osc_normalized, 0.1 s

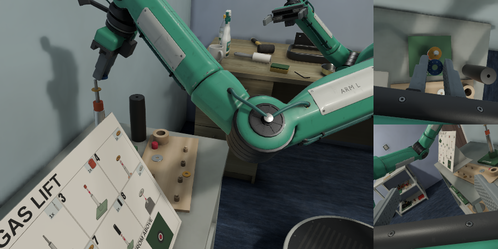R 519 -52 348, -17 98 -7, 94 14 -31, 110. L 685 596 283, 43 16 -89, 36 -93 0, 22. Camera 99 1016 549, 53 -69 -50, -78 -62 4

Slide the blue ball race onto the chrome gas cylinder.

[0.000, 0.000, 0.000, 0.000, 0.000, 0.000, -1.00, 0.000, 0.000, 0.000, 0.000, 0.000, 0.000, 0.71]
